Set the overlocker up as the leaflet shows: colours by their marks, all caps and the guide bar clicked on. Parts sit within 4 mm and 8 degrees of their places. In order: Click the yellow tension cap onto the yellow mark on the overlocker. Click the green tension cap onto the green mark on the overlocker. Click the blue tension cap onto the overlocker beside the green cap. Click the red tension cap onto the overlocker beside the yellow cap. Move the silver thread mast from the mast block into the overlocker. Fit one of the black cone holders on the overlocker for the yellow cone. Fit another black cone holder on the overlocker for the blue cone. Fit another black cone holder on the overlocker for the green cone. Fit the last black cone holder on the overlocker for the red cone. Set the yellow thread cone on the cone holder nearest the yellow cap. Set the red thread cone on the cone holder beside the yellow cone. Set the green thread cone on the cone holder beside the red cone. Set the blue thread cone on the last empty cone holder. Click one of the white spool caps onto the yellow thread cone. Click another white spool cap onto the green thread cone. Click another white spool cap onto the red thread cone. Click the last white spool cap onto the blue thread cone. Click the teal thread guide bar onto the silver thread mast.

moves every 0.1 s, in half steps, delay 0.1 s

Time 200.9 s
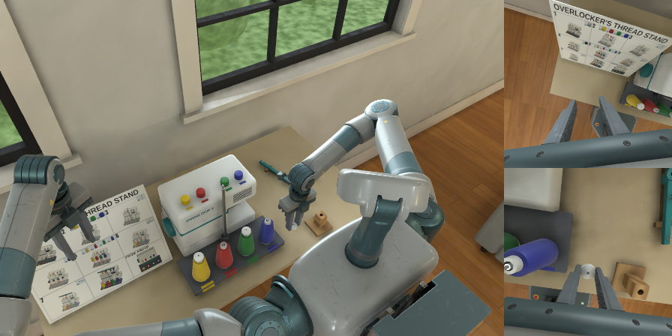C546 R547781447500600500582500557030e615689492 L405703369500600500552500586048e413663289

R455372431e417416494
R439384421e391422487
R424400413e372428479
R408420410e356442470
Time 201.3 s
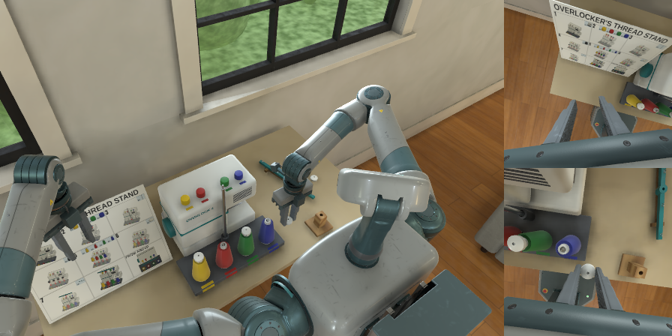C546 R540764437500600500582500557030e605679491 L405703369500600500552500586048e413663289

R393438410e348454461
R380458416e348468454
R372472421
R365486433
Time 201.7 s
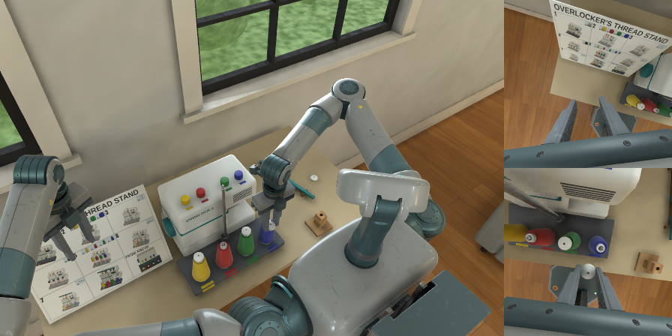C546 R523755424501600500582499557030e581670486 L405703369500600500552500586048e413663289

R359494444
R358504459
R364508471
R390510481
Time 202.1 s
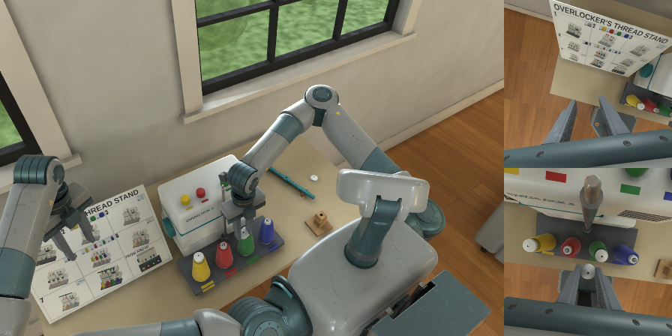C546 R500754415501600500582499557030e559670477 L405703369500600500552500586048e413663289

R420508490
R453504495
Re486500490
hold
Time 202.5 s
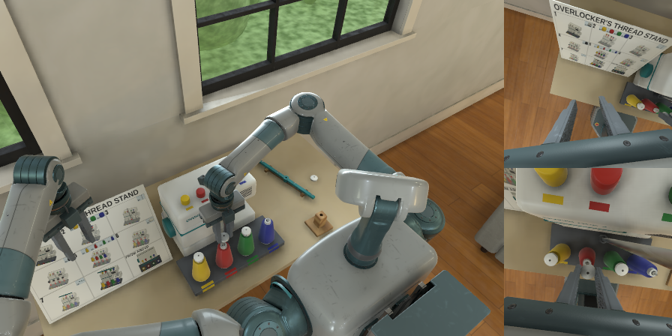C546 R487755413501600500582500557030e549673470 L405703369500600500552500586048e413663289

hold
hold
hold
R503510501
R503520501
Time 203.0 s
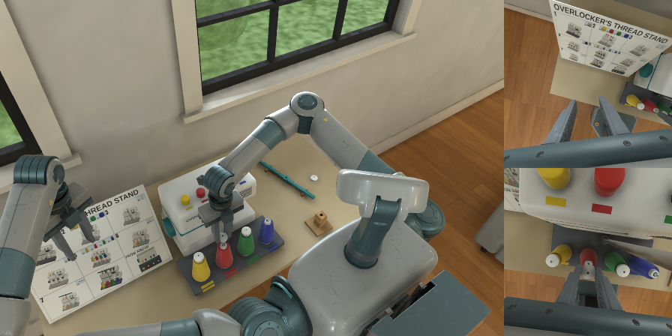C546 R487755413500600500582500557030e548672470 L405703369500600500552500586048e413663289

R504532499
R503536501
R504536499
R503532501
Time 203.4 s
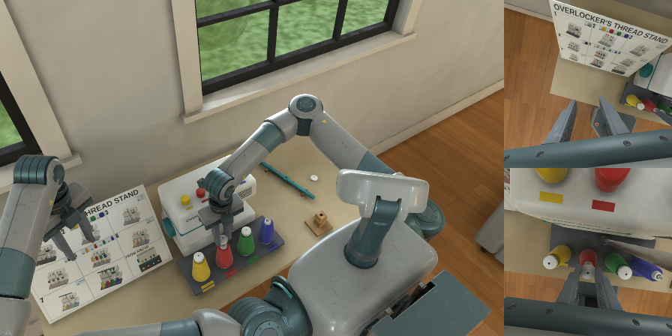C546 R487759413500600500582500557030e548675470 L405703369500600500552500586048e413663289

R502530499
R502530499
R503530498
R503528501
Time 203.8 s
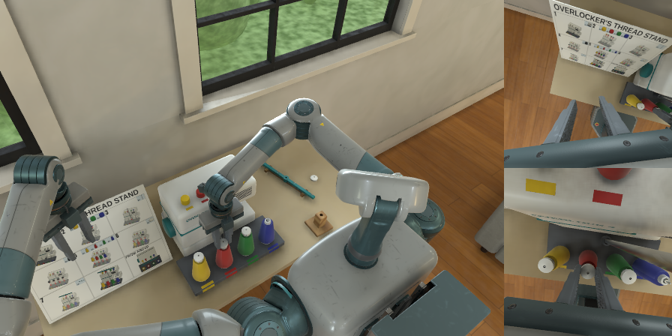C546 R487765413500600500582500557030e547679470 L405703369500600500552500586048e413663289

R503528501
hold
hold
hold
